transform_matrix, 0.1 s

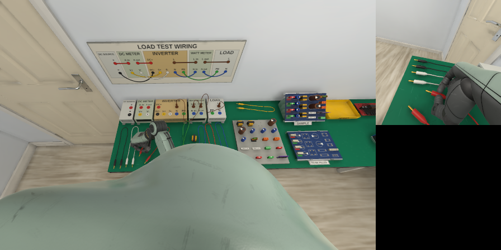R 298 360 29, -30 -3 -95, 7 100 -5, 0, tips 22 44 127, 25 67 129, 8 55 76, -14 52 67. Base. Head 15 61. Camera 93 17 888, 46 12 -88, 26 -97 0
matrix: -0.951 0.073 -0.299 0.298 0.086 0.996 -0.028 0.360 0.296 -0.052 -0.954 0.029; gripper: 0.000; thumb: 0.022 0.044 0.127; index: 0.025 0.067 0.129; middle: 0.008 0.055 0.076; ring: -0.014 0.052 0.067
base: 0.000 0.000 0.000
head: 0.263 1.072

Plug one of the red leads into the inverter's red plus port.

matrix: -0.981 0.108 -0.160 0.320 0.118 0.991 -0.055 0.361 0.153 -0.073 -0.986 0.054; thumb: 0.025 0.059 0.119; index: 0.028 0.052 0.119; middle: 0.008 0.055 0.075
head: 0.265 1.072
